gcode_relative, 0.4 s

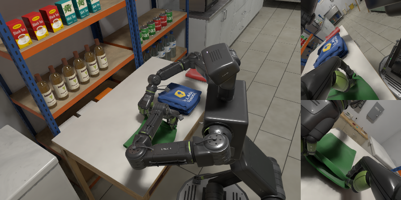R 444 -167 882, 4 11 -99, 32 94 11, 0, tips 16 32 124, 21 46 124, 3 46 125, -13 47 122, -27 49 109. L 274 -115 877, 2 5 -100, 32 95 6, 3, tips 15 -32 124, 22 -50 126, 8 -50 126, -13 -47 121, -27 -49 109. Base. Camera 76 807 1872, 25 -73 -64, -96 -25 -10

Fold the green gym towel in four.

T1 G91 G1 X0.2 Y0.3 Z2.2 A-0.5 B0.3 C0.0 S0.4
T2 G91 G1 X0.5 Y0.5 Z1.9 A-0.3 B0.1 C0.0 S0.0
